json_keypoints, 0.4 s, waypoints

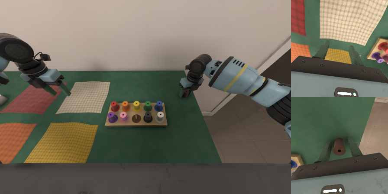R 583 -245 20, 1 0 -100, 32 -95 0, 51. L 495 400 131, 0 1 -100, -3 -100 -1, 59. Base. Head 0 52. Camera 198 0 478, 62 0 -79, 0 -100 0
{"right": {"points": [581.9, -245.2, 140.2, 571.9, -211.6, 20.0, 594.4, -279.0, 20.3]}, "left": {"points": [494.6, 399.5, 250.6, 493.4, 360.7, 130.4, 495.7, 439.7, 130.9]}, "base": [0.0, 0.0, 0.000], "head": [0.001, 0.906]}

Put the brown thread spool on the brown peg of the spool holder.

{"right": {"points": [581.8, -245.2, 140.4, 572.7, -214.4, 20.3, 593.3, -276.1, 20.5]}, "base": [-0.2, 0.0, 0.000]}
